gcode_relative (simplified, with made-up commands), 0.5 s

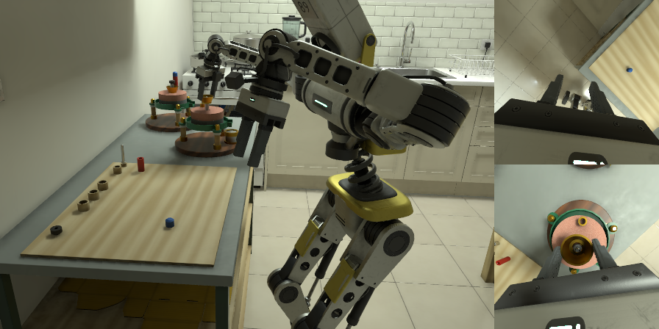R 315 -616 217, 15 -22 -97, -83 -56 0, 57. L 398 281 295, 30 6 -95, 21 -98 0, 50. Base. Camera 604 1006 575, -26 -89 -37, -96 27 2

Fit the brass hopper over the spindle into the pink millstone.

T1 G91 G1 X-0.7 Y0.6 Z-25.1 A0.0 B0.0 C0.0 S46.9
